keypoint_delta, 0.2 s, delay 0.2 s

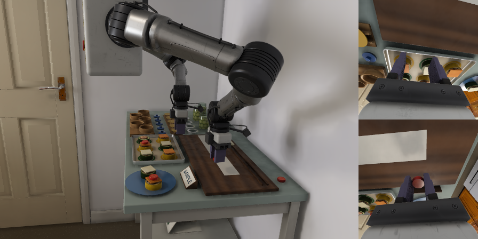R 156 416 917, 1 100 -1, 28 -1 -96, 26. L 18 417 1213, 0 100 0, 15 0 -99, 53. Base. Camera 495, 1 29 96, 100 -4 0

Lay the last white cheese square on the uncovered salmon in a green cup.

R425501561498500497495501506 L602500492499500501500500501 B500500500
